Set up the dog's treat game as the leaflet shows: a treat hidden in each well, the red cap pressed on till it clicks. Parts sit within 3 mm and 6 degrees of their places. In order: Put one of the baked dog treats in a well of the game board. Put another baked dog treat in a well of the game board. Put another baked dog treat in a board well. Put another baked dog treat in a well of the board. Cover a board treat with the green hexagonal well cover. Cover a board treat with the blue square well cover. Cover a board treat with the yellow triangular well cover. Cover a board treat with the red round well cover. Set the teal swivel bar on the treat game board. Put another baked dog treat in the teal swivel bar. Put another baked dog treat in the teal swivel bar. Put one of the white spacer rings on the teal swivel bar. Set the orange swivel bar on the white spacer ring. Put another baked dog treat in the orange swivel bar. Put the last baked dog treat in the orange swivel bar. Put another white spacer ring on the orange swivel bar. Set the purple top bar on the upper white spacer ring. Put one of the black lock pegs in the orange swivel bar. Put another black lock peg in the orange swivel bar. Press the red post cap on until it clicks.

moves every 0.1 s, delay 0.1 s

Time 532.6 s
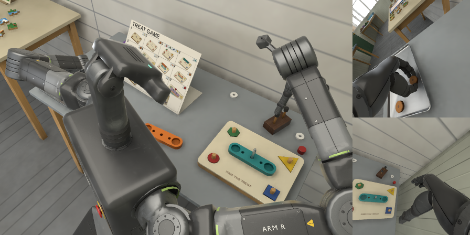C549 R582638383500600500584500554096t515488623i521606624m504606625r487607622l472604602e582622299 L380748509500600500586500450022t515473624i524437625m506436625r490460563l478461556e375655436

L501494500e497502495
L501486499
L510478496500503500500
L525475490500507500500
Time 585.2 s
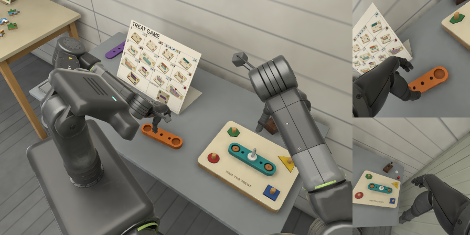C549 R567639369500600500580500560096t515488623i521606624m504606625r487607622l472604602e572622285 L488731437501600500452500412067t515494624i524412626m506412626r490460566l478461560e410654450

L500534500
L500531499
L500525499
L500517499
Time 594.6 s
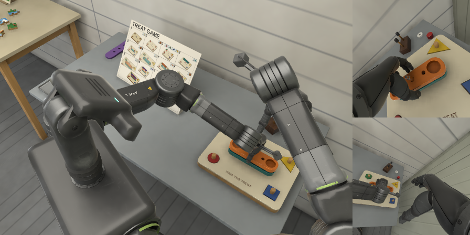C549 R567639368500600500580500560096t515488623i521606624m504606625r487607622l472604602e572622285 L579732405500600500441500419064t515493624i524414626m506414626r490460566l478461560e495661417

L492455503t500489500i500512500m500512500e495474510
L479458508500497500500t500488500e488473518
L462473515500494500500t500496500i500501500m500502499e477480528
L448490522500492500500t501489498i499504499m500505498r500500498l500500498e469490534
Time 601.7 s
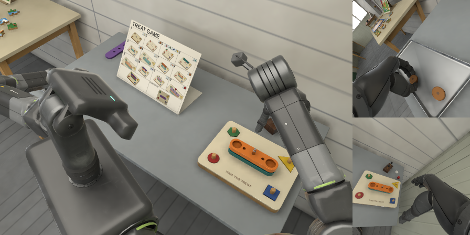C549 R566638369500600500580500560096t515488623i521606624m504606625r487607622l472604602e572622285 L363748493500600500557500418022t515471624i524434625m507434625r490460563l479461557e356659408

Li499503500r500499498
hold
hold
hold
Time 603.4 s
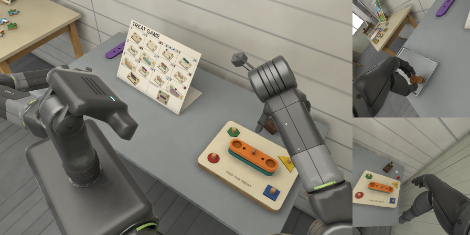C549 R567638368500600500580500560096t515488623i521606624m504606625r487607622l472604602e572622285 L385736484500600500548501412022t515472625i523435626m507435625r490459561l479460555e354655404

L556494477499509500500e508501515
L556493477499508500500e510501520
L556493477500508500500e515501523
L558493477500509500500
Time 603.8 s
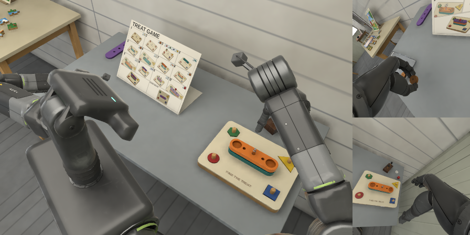C549 R567638369500600500580500560096t515488623i521606624m504606625r487607622l472604602e572622285 L407734476500600500537500407022t515472625i523435626m507435625r490459561l479460555e357656409

L557494478500509500500
L557494477499509499500
L557494477499508500500
L557493477499508500500
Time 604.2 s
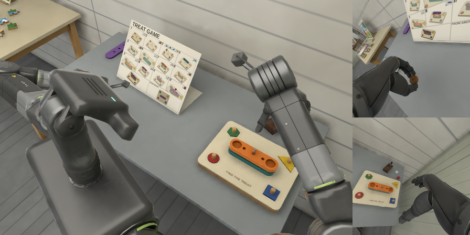C549 R567639369500600500580500560096t515488623i521606624m504606625r487607622l472604602e572622285 L430732467500600501526501403022t515472625i523435626m507435625r490459561l479460555e365656422

L556493477500509500500
L556493478500509500500
L556494477500509500500
L557494477499508500500e560492532
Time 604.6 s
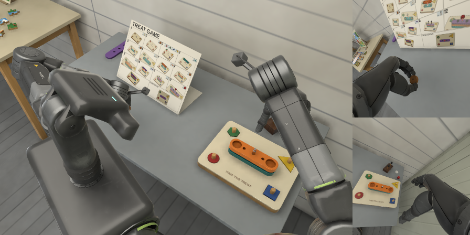C549 R567639369500600500580500560096t515488623i521606624m504606625r487607622l472604602e572622285 L453729458500600501514501401022t515472625i523435626m507435625r490459561l479460555e382654438

L556494477499508500500e562491526
L556492478500508500500e563490521
L556493476500509500500
L556493476500509499500
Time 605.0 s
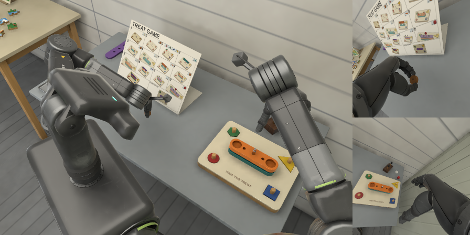C549 R567639369500600500580500560096t515488623i521606624m504606625r487607622l472604602e572622285 L476727450500600500503500400022t515472625i523435626m507435625r490459561l479460555e407651449

L555493476500509499500
L556493477500508500500t501494499e561495500
L555493477500508500500e558495496
L556493476500509500500e555495493
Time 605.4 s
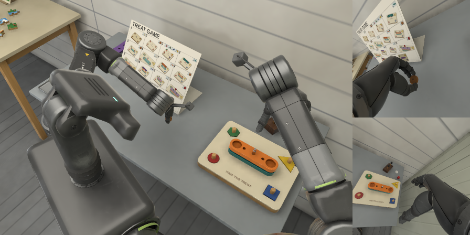C549 R567639369500600500580500560096t515488623i521606624m504606625r487607622l472604602e572622285 L498725441500600500491500400022t515472625i523435626m507435625r490459561l479460555e431649452

L555493476500509499500e553498488
L556493477500509499500e550498486
L555492477500508499500e548498483
L554494477500508500500e546501481
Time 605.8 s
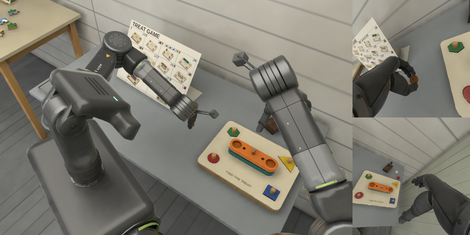C549 R567638369500600500580500560096t515488623i521606624m504606625r487607622l472604602e572621285 L521722432500600500479500402022t515472625i523435626m507435625r490459561l479460555e453647448

L555492477500508499500e544499478
L554494477500509499500
L554494478500509499500
L552499478500508500500
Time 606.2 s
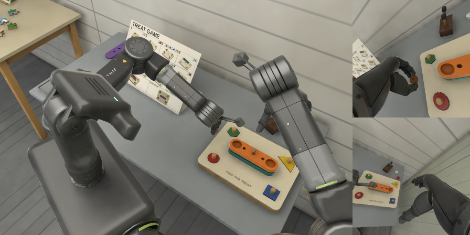C549 R567638369500600500580500560096t515488623i521606624m504606625r487607622l472604602e572621285 L544720423500600500468500405022t515472625i523435626m507435625r490459561l479460555e472647440

L548502480500507499500
L534508485500505499500
L520512492501504499500e516508485
L507509498
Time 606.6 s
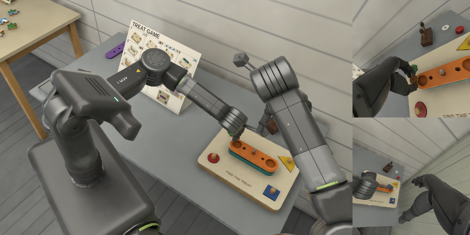C549 R567639368500600500580500560096t515488623i521606624m504606625r487607622l472604602e572622285 L563722416499600499459499409022t515472625i523435626m507435625r490459561l479460555e485651429

hold
L498499501
hold
hold
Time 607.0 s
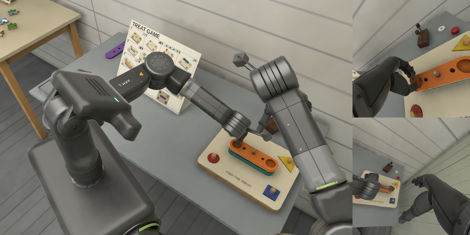C549 R567639368500600500580500560096t515488623i521606624m504606625r487607622l472604602e572622285 L565724415500600500457500410022t515472625i523435626m507435625r490459561l479460555e487652428

hold
hold
L497499500
hold
hold
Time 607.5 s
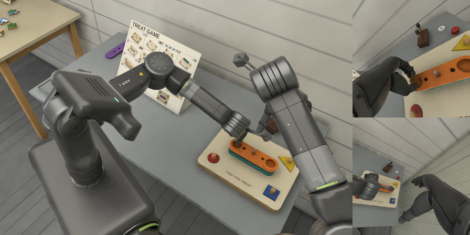C549 R567639368500600500580500560096t515488623i521606624m504606625r487607622l472604602e572622285 L565724415500600500457500410022t515472625i523435626m507435625r490459561l479460555e487652428

hold
L498505500
L497510499
L497512498
L499509499
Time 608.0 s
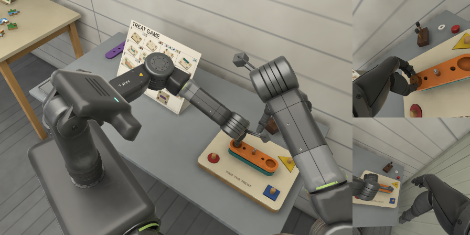C549 R567639368500600500580500560096t515488623i521606624m504606625r487607622l472604602e572622285 L564727415500600500457500410022t515472625i523435626m507435625r490459561l479460555e487653428

hold
hold
L499499499
hold
hold
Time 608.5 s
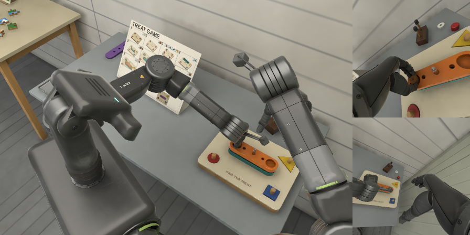C549 R567639368500600500580500560096t515488623i521606624m504606625r487607622l472604602e572622285 L564729415500600500457500410022t515472625i523435626m507435625r490459561l479460555e487655428

Lt500497500i500501500m500501500
Lt500499500i500501500m500501500
Lt500501500i500499500m500499500
Lt500502500i500498500m500498500
Lt500502500i500497500m500497500
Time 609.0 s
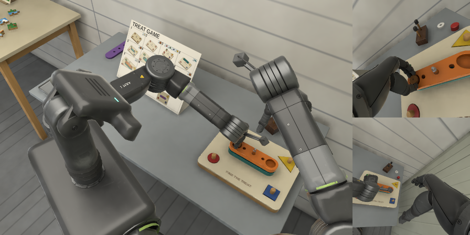C549 R567639368500600500580500560096t515488623i521606624m504606625r487607622l472604602e572622285 L564729415500600500457500410023t515473625i524435626m507435626r490459561l479460555e487655428

Lt500503500i500497500m500497500
Lt500508500i500492500m500492500r500500502l500500502
Lt500509500i500492500m500491500
Lt500506499
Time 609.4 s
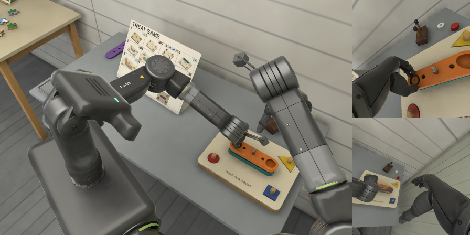C549 R567639368500600500580500560096t515488623i521606624m504606625r487607622l472604602e572622285 L564729415500600500457500410031t515477625i524430626m507430626r490459561l479460556e487655428

Lr500500502l500500502
Lr500500502
Lr500500502
hold
Lr500501501l501501501
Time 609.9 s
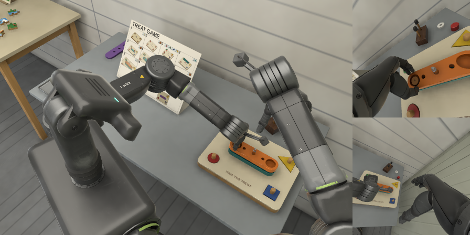C549 R567639368500600500580500560096t515488623i521606624m504606625r487607622l472604602e572622285 L564729415500600500457500410044t515482624i524424626m507423626r490459565l478460559e487655428

Lr500501501
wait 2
L494488502t500502500i500498499m500499499
L487479505t500498500i500502499m500503499
L471478512t500495499i500504499e479482520
L456487518t500498500i500502500m500502500
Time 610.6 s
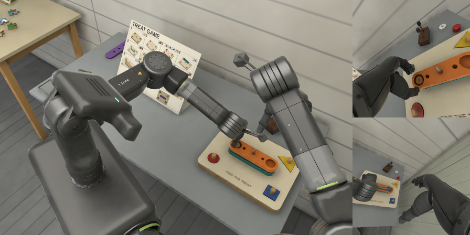C549 R567639368500600500580500560096t515488623i521606624m504606625r487607622l472604602e572622285 L561724416500600500457500410043t515482624i524424625m507424625r490460566l479461560e485653430

L447494522t500493499i500502500m500503499
L444499523t501484497i499507499m499508498r500500497l500500498
L443502523t500498500i500501500m500501500r499500500l500499500e452495527
L444503522t500506501i500498500m500498501r500500501l500500501e451496523
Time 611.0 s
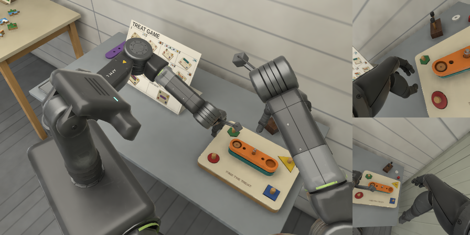C549 R567639369500600500580500560096t515488623i521606624m504606625r487607622l472604602e572622285 L540723424500600500457501410026t516471622i523430624m506430624r490460564l479461559e469649441

L445502522i501496501l500500501e449495520
L444503522m500498501
L445503522
L444503522
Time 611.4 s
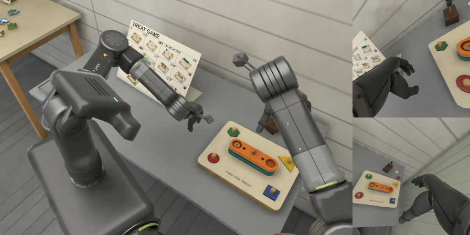C549 R567639369500600500580500560096t515488623i521606624m504606625r487607622l472604602e572622285 L518724433500600500457501410039t515480624i524426625m506426625r490460566l479461560e448647450

L444503522e436501505
L445503522
L445502522
L445502521
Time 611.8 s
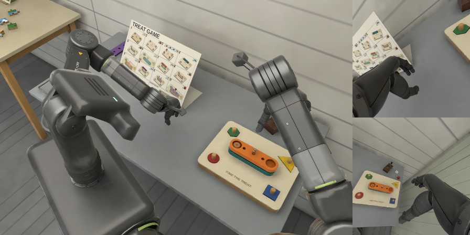C549 R567639369500600500580500560096t515488623i521606624m504606625r487607622l472604602e572622285 L496726442500600500457500410039t515480624i524426625m506426625r490460566l479461560e422648452

L445503521
L445503521
L445503522
L445502521
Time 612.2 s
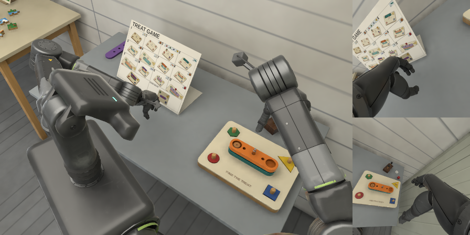C549 R567639369500600500580500560096t515488623i521606624m504606625r487607622l472604602e572622285 L474727451500600500457500410039t515480624i524426625m506426625r490460566l479461560e392652443

L445502522500499500500
L445502522
L446503522
L446503522
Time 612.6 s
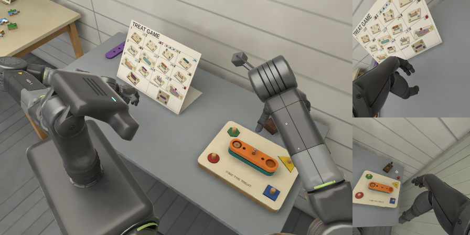C549 R567639369500600500580500560096t515488623i521606624m504606625r487607622l472604602e572622285 L451728459500600500458500409039t515480624i524426625m506426625r490460566l479461560e368656425

L445502522
L446502522
L446503523e483489470
L446503523e488488476
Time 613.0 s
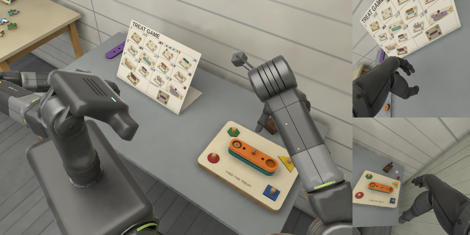C549 R567638369500600500580500560096t515488623i521606624m504606625r487607622l472604602e572622285 L429730468500600500458500409039t515480624i524426625m506426625r490460566l479461560e356653409

L446503522
L447502522
L447503522e500476497
L446502522e503480502
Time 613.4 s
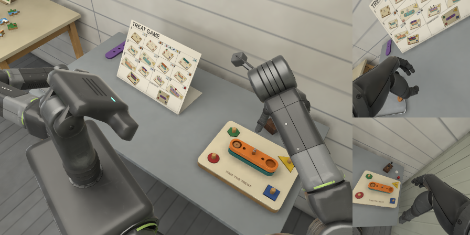C549 R566638369500600500580500560096t515488623i521606624m504606625r487607622l472604602e572622285 L407731477500600500458500409039t515480624i524426625m506426625r490460566l479461560e353646402

L448502522e501494501
L453502521e497513496
L462501516
L473501510
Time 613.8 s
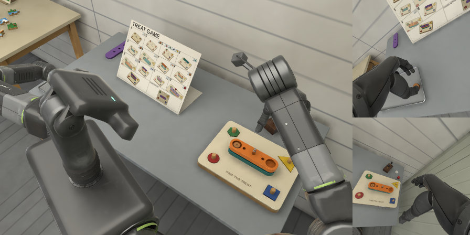C549 R567639369500600500580500560096t515488623i521606624m504606625r487607622l472604602e572622285 L386733485500600500458500409039t515480624i524426625m506426625r490460566l479461560e353644401

L487500505
L497499501
hold
hold
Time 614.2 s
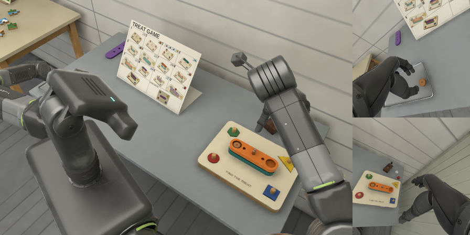C549 R566638368500600500580500560096t515488623i521606624m504606625r487607622l472604602e572622285 L380733487500600500458500409039t515480624i524426625m506426625r490460566l479461560e352649399

hold
L501499500
L501501500
L502511500
L503523500
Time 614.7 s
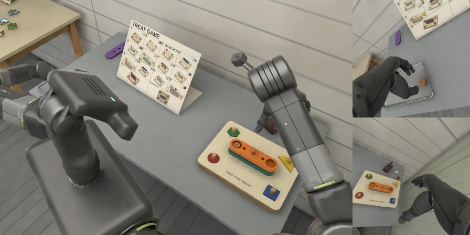C549 R566638369500600500580500560096t515488623i521606624m504606625r487607622l472604602e572622285 L380734487500600500458500409039t515480624i524426625m506426625r490460566l479461560e352649399

L503530500
L502530500
L501523500
L501515500
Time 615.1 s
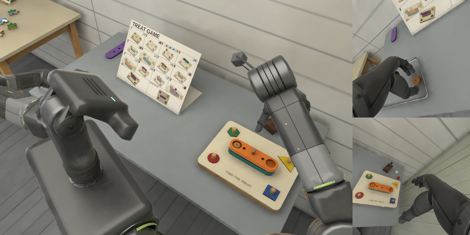C549 R566638369500600500580500560096t515488623i521606624m504606625r487607622l472604602e572622285 L381745487500600500458500409039t515480624i524426625m506426625r490460566l479461560e353654403

L501507500
hold
hold
Lt500497500i500503500m500503500
Lt500491500i500508500m500509500
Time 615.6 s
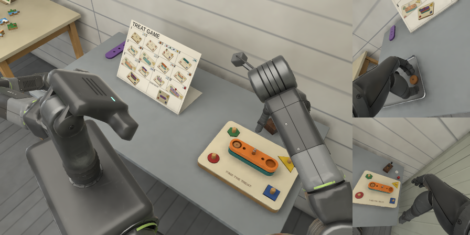C549 R567638368500600500580500560096t515488623i521606624m504606625r487607622l472604602e572622285 L381748488500600500458500409039t515480624i524427625m506426625r490460566l479461560e354657404

Lt500488500i500512500m500512500
Lt500492500i500508500m500508500
Lt500497499i499502499m500502499r500500499l500500499
Lm500500499r500500497l500500498
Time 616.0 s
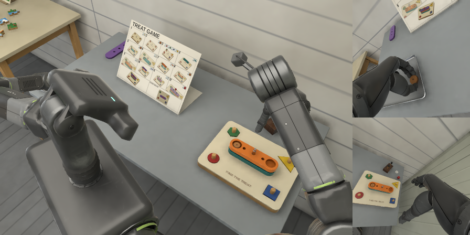C549 R566638369500600500580500560096t515488623i521606624m504606625r487607622l472604602e572622285 L381748488500600500458500409022t515473625i524436626m506436626r490460566l479461559e354656404

Ll501500497
Lt500495499i500503500m500503499r500500497
Lr500499498l500499498
hold
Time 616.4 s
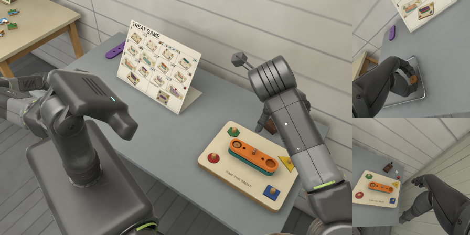C549 R566638369500600500580500560096t515488623i521606624m504606625r487607622l472604602e572622285 L381748488500600500458500409022t515472624i524435625m506435625r490460563l479461557e354656404

hold
Lr500499499l500500499
hold
L502499499
L503499499
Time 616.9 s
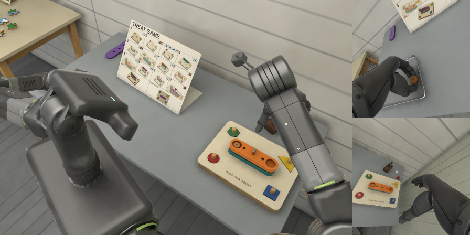C549 R566638369500600500580500560096t515488623i521606624m504606625r487607622l472604602e572622285 L381748488500600500458500409022t515472624i524435626m506436625r490458561l478460555e354656404

hold
hold
hold
L502490499
L505481498
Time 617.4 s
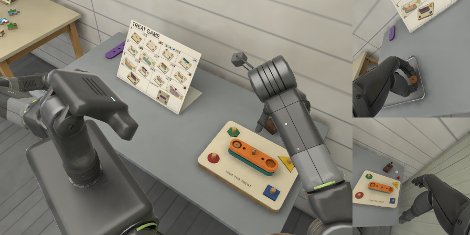C549 R566638369500600500580500560096t515488623i521606624m504606625r487607622l472604602e572622285 L381748487500600500458500409022t515472624i524435626m506436625r490458561l478460555e354656404

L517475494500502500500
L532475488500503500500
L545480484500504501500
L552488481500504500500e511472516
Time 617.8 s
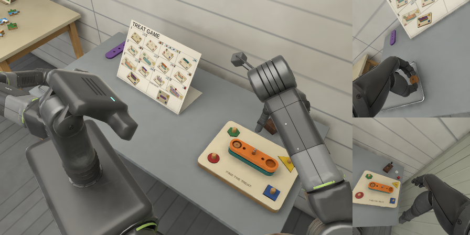C549 R566638368500600500580500560096t515488623i521606624m504606625r487607622l472604602e572622285 L387740485500600500456500410022t515472624i524435626m506436625r490458561l478460555e354648404

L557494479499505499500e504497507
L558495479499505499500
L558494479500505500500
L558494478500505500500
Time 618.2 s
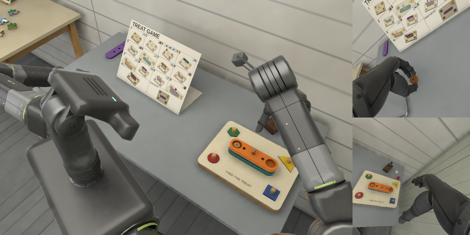C549 R567639369500600500580500560096t515488623i521606624m504606625r487607622l472604602e572622285 L409737478500600500450500413022t515472624i524435626m506436625r490458561l478460555e356643407

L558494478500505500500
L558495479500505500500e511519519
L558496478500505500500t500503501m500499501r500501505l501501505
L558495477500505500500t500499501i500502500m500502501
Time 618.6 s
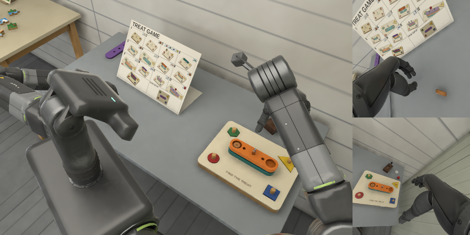C549 R567638369500600500580500560096t515488623i521606624m504606625r487607622l472604602e572622285 L432735469500600500444500417015t515468623i524438625m506438624r490458561l478460555e358651412

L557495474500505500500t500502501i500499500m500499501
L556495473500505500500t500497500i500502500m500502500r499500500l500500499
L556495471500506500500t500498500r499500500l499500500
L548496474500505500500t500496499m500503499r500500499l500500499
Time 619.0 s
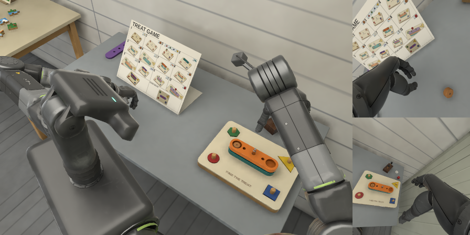C549 R567638369500600500580500560096t515488623i521606624m504606625r487607622l472604602e572622285 L455733460500600500439500421016t515469624i524438625m506438625r490459566l479461559e368654426

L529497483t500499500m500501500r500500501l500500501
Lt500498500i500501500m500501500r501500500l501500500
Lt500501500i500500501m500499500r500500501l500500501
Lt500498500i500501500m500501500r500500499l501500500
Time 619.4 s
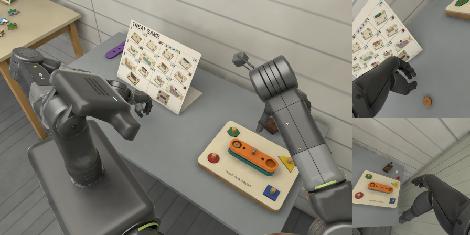C549 R567639369500600500580500560096t515488623i521606624m504606625r487607622l472604602e572622285 L468733453500600500435500424011t515466624i524440625m506440625r490460566l479461559e378654435

L499499497500502500500t500507500i500493500m500493500r500500501
L497499495500505500500t500513501i500488500m500488501
L493500492500509500500t500514500i500487500m500487500r500500501
L488500491500512500500t500509500
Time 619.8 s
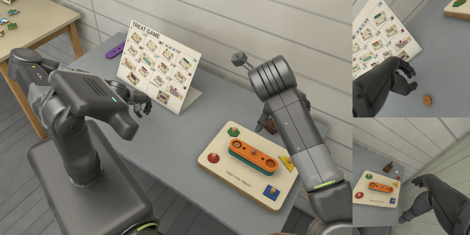C549 R567639369500600500580500560096t515488623i521606624m504606625r487607622l472604602e572622285 L467733453500600500433500426022t515471624i524434625m506434625r490460566l479461559e377654434

L485501489500515500500
L484501487500517500500
L485501487500517500500
L486501488500515500500
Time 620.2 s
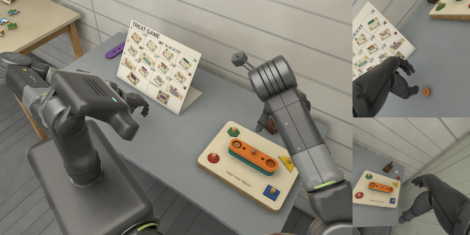C549 R567639369500600500580500560096t515488623i521606624m504606625r487607622l472604602e572622285 L461733449500600500420500440038t515480624i524427625m506426625r490460566l479461559e370653427

L488501490500513500500
L491500493500510500500
L495499496500506500500
hold
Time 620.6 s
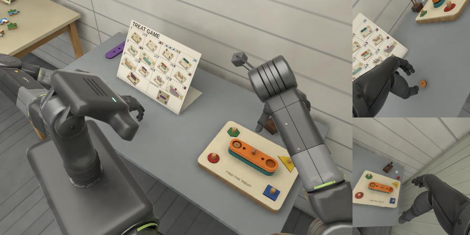C549 R567639369500600500580500560096t515488623i521606624m504606625r487607622l472604602e572622285 L456734445500600500410500456039t515480624i524427625m506426625r490460566l479461559e365651422

hold
hold
L501511499
L501522499
